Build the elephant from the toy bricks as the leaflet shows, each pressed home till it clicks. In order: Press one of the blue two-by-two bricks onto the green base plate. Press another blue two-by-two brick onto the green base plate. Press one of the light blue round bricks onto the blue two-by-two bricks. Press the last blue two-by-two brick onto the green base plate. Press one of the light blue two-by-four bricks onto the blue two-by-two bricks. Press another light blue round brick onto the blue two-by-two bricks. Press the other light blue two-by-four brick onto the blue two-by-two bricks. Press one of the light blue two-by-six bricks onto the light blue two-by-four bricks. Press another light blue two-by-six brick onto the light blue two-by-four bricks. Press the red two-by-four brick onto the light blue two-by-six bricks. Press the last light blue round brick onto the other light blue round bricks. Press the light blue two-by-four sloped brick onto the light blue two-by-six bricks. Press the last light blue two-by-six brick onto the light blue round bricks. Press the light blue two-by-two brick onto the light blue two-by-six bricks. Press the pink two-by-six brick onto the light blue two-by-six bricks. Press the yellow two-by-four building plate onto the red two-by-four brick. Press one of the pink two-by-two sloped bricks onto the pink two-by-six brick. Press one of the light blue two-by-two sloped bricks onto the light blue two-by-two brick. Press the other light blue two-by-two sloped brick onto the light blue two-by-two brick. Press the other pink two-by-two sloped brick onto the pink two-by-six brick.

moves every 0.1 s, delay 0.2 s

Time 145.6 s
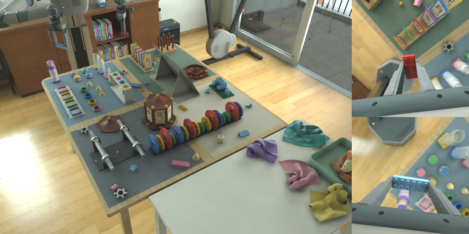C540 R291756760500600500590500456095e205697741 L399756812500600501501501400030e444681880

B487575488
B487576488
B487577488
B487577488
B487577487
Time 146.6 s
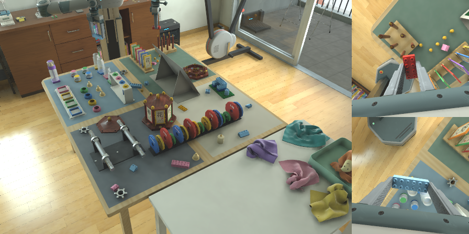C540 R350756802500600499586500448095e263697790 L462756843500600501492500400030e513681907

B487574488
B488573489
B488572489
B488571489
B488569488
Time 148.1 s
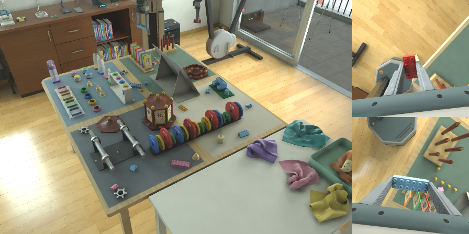C540 R432756847500600500579500439095e345697845 L548756875500600501480500402030e607681932

B493541493
B493538494
B494534494
B495530495
B495527496
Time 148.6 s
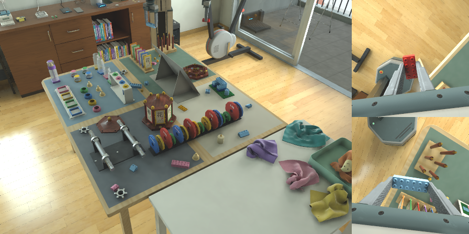C540 R451756856500600500577500436095e366697858 L568756881500600501478500403030e631681937

B496524497
B496520497
B497516497
B498512498
B499509499
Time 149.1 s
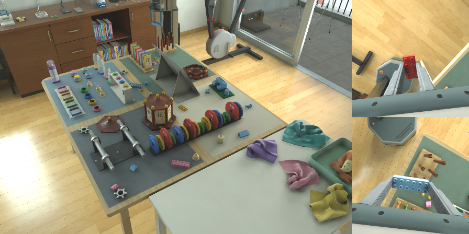C540 R460756860500600500576500436095e375697863 L578756883500600501476500403030e641681939

B499505499
hold
hold
hold
B501502499
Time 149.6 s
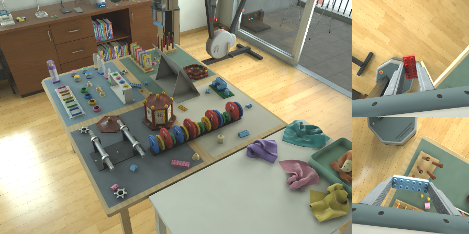C540 R463756861500600500576500435095e378697865 L580756884500600501476500403030e644681939

B504506498
B509510496
B513515495
B517520493
B520524491
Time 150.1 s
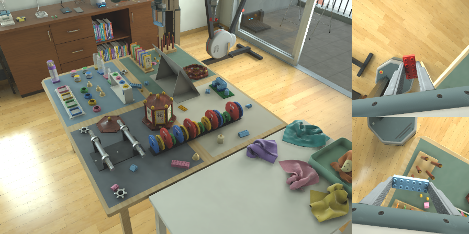C540 R465756858500600499576500434095e381697863 L583756881500600500475500403030e648681935

B524528490
B527532489
B530536487
B533539485
B536542484
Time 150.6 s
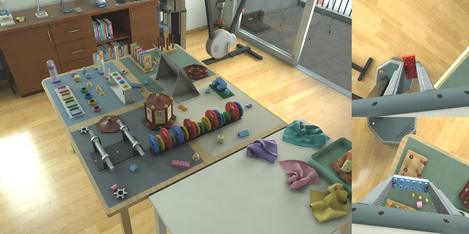C540 R476756850500600499573500432095e390697858 L594756868500600500472500404030e659681922

B539545484
B541548483
B543551481
B545553480
B547554480
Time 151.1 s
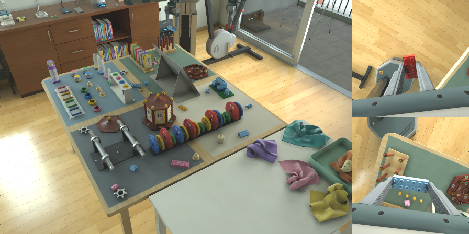C540 R496756832500600500568500427095e412697845 L615756842500600501465501406030e685681889

B548555480
B549556479
B550557479
B550558479
B549558479
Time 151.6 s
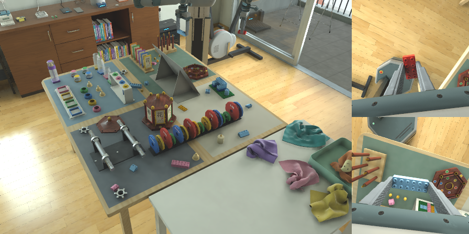C540 R514756812500600500563500423095e430697833 L634756814500600501459501409030e705681861

B549557479
B548556480
B547555480
B546553480
B544551481
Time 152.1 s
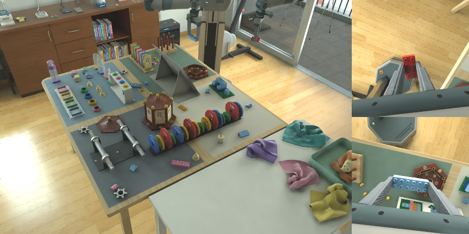C540 R535756788500600500557500418095e452697815 L654756781500600501452500412030e728681822

B542549482
B540546483
B537543484
B534540485
B531537486
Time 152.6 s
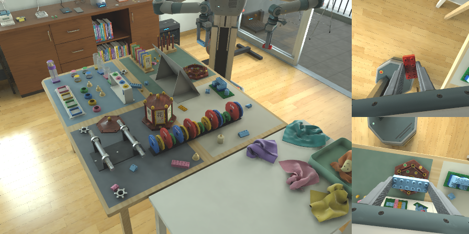C540 R550756766500600500552500414095e469697798 L669756751500600501446501416030e746681786

B529534488
B525530490
B521525491
B517520492
B514516494
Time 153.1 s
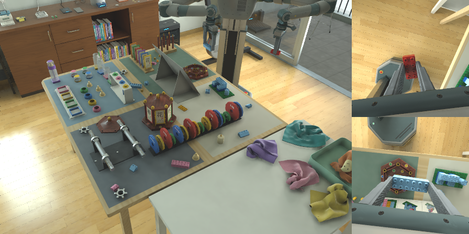C540 R560756751500600500548500412095e481697786 L678757730500600501443501418030e757681760

B510512496
B506508497
B503502499
B506495500
B514486500
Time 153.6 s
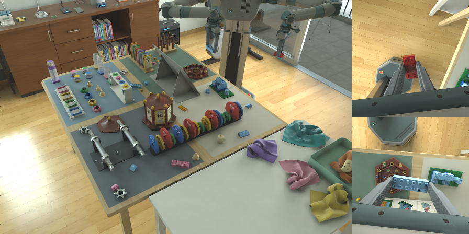C540 R563756745500600500546500411095e486697781 L681756722500600501441501419030e761681749

B524476500
B532468500
B539461500
B543457500
B545455500
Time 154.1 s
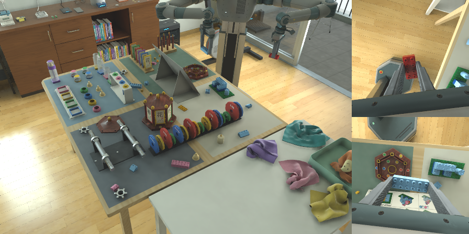C540 R547756735500600500546500411095e470697771 L665756712500600501441501419030e745681739

B545455500
B543457500
B539462500
B533468499
B525475499
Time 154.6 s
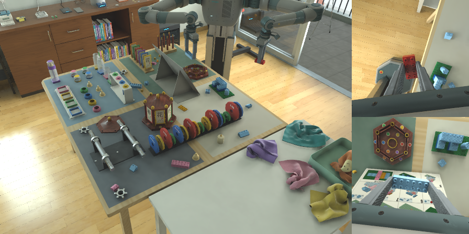C540 R522756720500600500546500411095e448697757 L639756697500600501441501419030e722681725

B516484500
B507493500
hold
hold
hold
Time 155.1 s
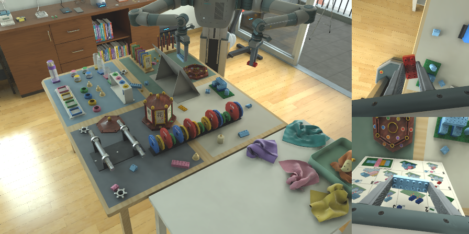C540 R510756713500600500546500411095e433696748 L627756690501600501441501419030e708681717

hold
hold
hold
hold
hold
